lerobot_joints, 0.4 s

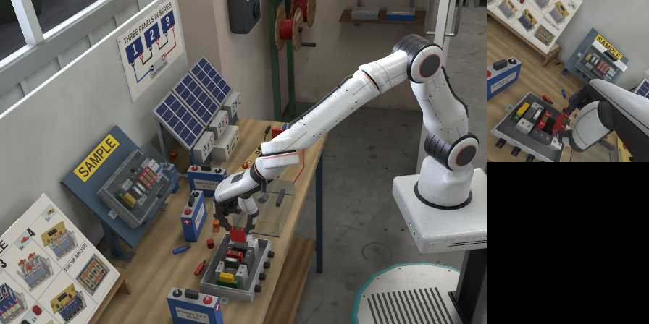R joints -19 21 96 -50 47 53, 708 150 141, -1 -1 -100, 93 -37 -1, 22, tips 22 36 177, 22 94 178, 9 64 89, -14 61 79, -31 59 72. Torso joints 510. Base. Camera 660 1188 1102, 1 -81 -58, -99 5 -9
{"j1.pos": -19.2, "j2.pos": 21.1, "j3.pos": 96.1, "j4.pos": -50.0, "j5.pos": 46.6, "j6.pos": 53.2, "grip.pos": 16, "thumb_x.pos": 21.6, "thumb_y.pos": 35.6, "thumb_z.pos": 176.5, "index_x.pos": 22.1, "index_y.pos": 94.3, "index_z.pos": 178.0, "middle_x.pos": 9.5, "middle_y.pos": 63.6, "middle_z.pos": 88.5, "ring_x.pos": -14.1, "ring_y.pos": 61.2, "ring_z.pos": 79.4, "little_x.pos": -31.0, "little_y.pos": 59.1, "little_z.pos": 71.9, "t1.pos": 510.0, "forward.pos": 0.0, "left.pos": 0.0, "turn_left.pos": 0.0}

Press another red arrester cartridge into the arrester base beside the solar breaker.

{"j1.pos": -19.1, "j2.pos": 21.8, "j3.pos": 95.4, "j4.pos": -49.9, "j5.pos": 47.5, "j6.pos": 53.3, "grip.pos": 5, "thumb_x.pos": 25.3, "thumb_y.pos": 62.6, "thumb_z.pos": 168.6, "index_x.pos": 25.6, "index_y.pos": 68.5, "index_z.pos": 170.0, "middle_x.pos": 9.4, "middle_y.pos": 63.7, "middle_z.pos": 88.4, "ring_x.pos": -14.5, "ring_y.pos": 60.9, "ring_z.pos": 79.5, "little_x.pos": -30.4, "little_y.pos": 58.7, "little_z.pos": 72.3, "t1.pos": 509.9, "forward.pos": 0.0, "left.pos": 0.1, "turn_left.pos": 0.0}
